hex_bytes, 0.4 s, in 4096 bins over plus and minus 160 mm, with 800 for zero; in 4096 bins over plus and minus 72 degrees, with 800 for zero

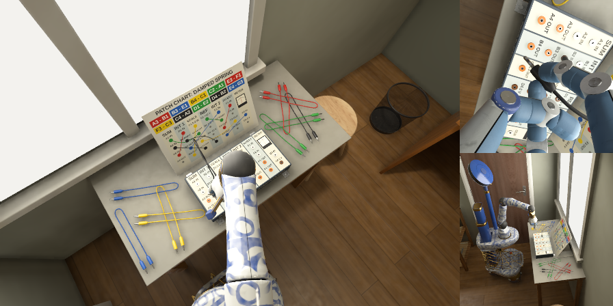R -7 799 186, -11 99 0, -47 -5 88, 18, tips 0 28 102, 12 4 146, -8 5 146. Base. Camera 995, 1 93 37, 100 -1 0

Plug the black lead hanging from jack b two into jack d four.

3C68C260552A7F276ADCB800800800800800800800800800800800800
